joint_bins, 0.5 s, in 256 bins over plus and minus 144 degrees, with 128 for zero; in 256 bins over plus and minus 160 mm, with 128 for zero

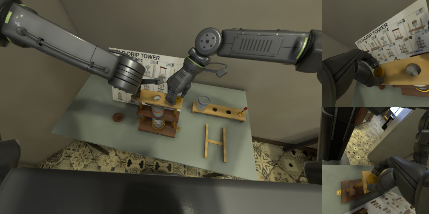R joints 98 36 -104 105 129 -63 -72, 403 -44 284, 0 0 -100, -61 79 0, 31, tips 12 18 105, 20 61 105, 5 61 105, -8 34 55, -18 33 50. L joints 121 30 -126 134 62 -77 126, 431 110 284, 0 0 -100, -95 -31 1, 31, tips 12 -17 104, 20 -61 105, 6 -61 105, -8 -34 55, -18 -33 50. Torso joints 766. Base. Head 3 59. Camera 123 4 681, 52 3 -85, 5 -100 0

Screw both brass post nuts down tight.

138 134 117 142 111 152 171 18 130 141 123 127 122 126 128 122 125 128 128 125 128 128 127 127 142 126 130 119 149 91 19 129 116 124 127 133 126 127 133 126 128 128 126 128 128 126 128 128 128 128 128 128
